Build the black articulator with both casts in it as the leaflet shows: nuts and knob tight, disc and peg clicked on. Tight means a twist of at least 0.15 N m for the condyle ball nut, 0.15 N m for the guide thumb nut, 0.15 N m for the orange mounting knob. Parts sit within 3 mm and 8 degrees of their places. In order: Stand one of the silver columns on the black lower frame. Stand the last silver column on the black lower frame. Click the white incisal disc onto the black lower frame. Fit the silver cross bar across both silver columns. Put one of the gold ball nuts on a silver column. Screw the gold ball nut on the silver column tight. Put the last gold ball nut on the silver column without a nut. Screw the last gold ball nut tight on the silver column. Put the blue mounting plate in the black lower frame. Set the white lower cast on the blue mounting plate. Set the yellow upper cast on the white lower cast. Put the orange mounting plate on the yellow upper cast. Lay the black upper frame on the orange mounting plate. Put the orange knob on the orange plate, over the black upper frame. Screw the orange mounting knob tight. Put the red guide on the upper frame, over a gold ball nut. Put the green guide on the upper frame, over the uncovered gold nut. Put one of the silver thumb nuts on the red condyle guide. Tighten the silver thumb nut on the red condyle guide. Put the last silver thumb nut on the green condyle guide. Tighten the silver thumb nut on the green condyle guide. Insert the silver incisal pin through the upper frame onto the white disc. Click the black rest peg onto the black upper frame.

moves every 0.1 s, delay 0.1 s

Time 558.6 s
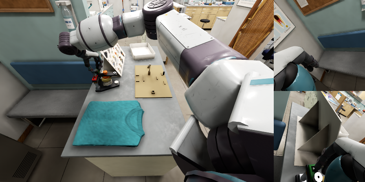C545 R428610409501600500540500592033t521531653i534585654m509585654e528527375 L362528300500600501573501432119t522514652i530370654m506370654e359547197 E453545

R502499500500444501500
R501500499499444502500e558504502
R501500500499448502500
R501499501499455502500
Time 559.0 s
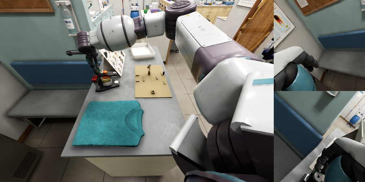C545 R428610409502600500464501593033t521531653i534585654m509585654e550528377 L362528300500600501573501432119t522514652i530370654m506370654e359547196 E453545

R501500501499459502500
R501500501499463502500e519505499
R501500502499467501500
R500499501499469501500
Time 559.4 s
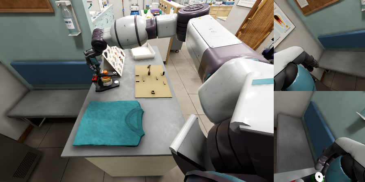C545 R429610409502600500418501557033t521531653i534585654m509585654e562530377 L362528300500600501573501432119t522514652i530370654m506370654e359547196 E453545

R500500501498469501500
R500500502499469501500
R500500502499469501500e495530502
R500500501499469500500e490539502
